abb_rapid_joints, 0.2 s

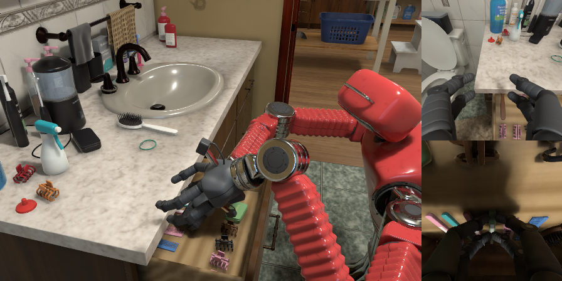R joints 126 -13 -93 68 65 -85 -5, 691 180 645, 54 -2 -84, 5 100 0, 7, tips 18 -10 147, 18 13 147, -18 6 146, -18 -7 146. L joints 118 74 -40 115 -106 88 -56, 628 420 937, 85 0 -53, 0 -100 0, 62, tips 18 39 147, 18 -39 147, -18 -39 147, -18 39 147. Torso joints 51. Camera 413 917 1392, 23 -82 -52, -96 -27 -1
T_ROB_R: MoveAbsJ [126.3,-13.3,-93.1,67.6,65.4,-84.8,-4.6], vmax, fine, tool0;
T_ROB_R: g_MoveTo 7.1;
T_ROB_R: Set_thumb [18.3,-10.0,146.7];
T_ROB_R: Set_index [18.4,13.1,146.8];
T_ROB_R: Set_middle [-18.4,5.6,146.3];
T_ROB_R: Set_ring [-18.4,-7.0,146.0];
T_ROB_L: MoveAbsJ [118.0,74.3,-40.3,114.5,-105.6,88.2,-56.1], vmax, fine, tool0;
T_ROB_L: g_MoveTo 62.0;
T_ROB_L: Set_thumb [18.4,39.0,146.7];
T_ROB_L: Set_index [18.4,-39.0,146.6];
T_ROB_L: Set_middle [-18.4,-39.0,146.6];
T_ROB_L: Set_ring [-18.4,38.9,146.6];
Set_torso [51.3];

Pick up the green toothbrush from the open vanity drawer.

T_ROB_R: MoveAbsJ [126.6,-13.2,-92.9,67.8,65.2,-84.9,-4.5], vmax, fine, tool0;
T_ROB_R: g_MoveTo 0.0;
T_ROB_R: Set_thumb [18.3,-6.0,145.7];
T_ROB_R: Set_index [18.4,7.1,144.8];
T_ROB_R: Set_middle [-18.4,2.6,144.3];
T_ROB_R: Set_ring [-18.4,-3.9,145.0];
T_ROB_L: g_MoveTo 62.6;
T_ROB_L: Set_thumb [18.4,39.4,147.0];
T_ROB_L: Set_index [18.4,-39.3,146.7];
T_ROB_L: Set_middle [-18.4,-39.3,146.7];
T_ROB_L: Set_ring [-18.4,39.3,146.7];
